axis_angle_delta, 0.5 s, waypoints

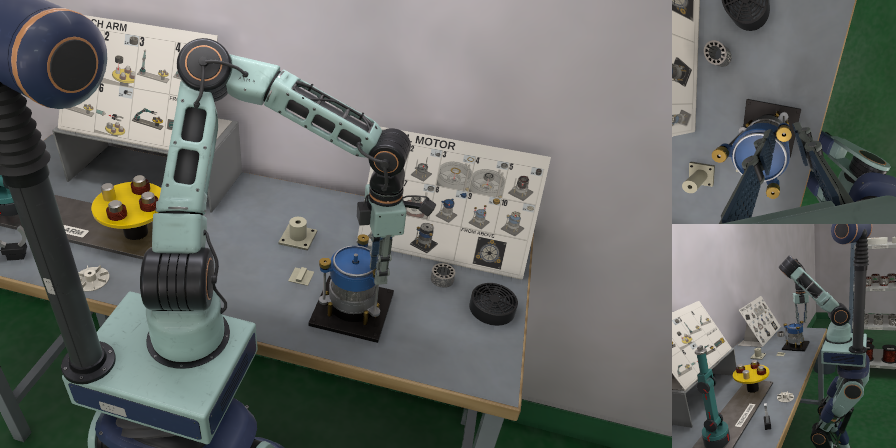R 310 -290 175, 0 0 -100, -90 -44 0, 34. Base. Camera -639 -455 1057, 75 21 -63, 29 -96 3

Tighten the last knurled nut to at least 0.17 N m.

position: 0.0 0.0 0.0; rotation: 0.00 0.00 1.00 63.8
base: 0.0 0.0 0.0
